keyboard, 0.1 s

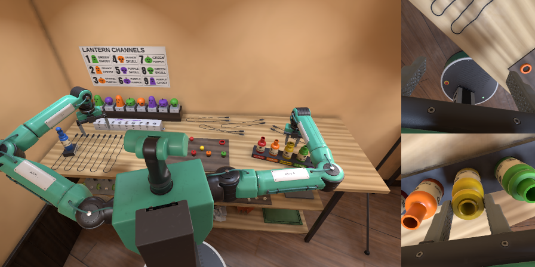R 506 868 906, 0 100 -1, 91 -1 -41, 43. L -564 707 868, 0 100 0, 87 0 50, 110. Base. Camera 1010, -2 65 76, 100 2 0

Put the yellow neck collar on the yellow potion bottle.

R> f3 x10
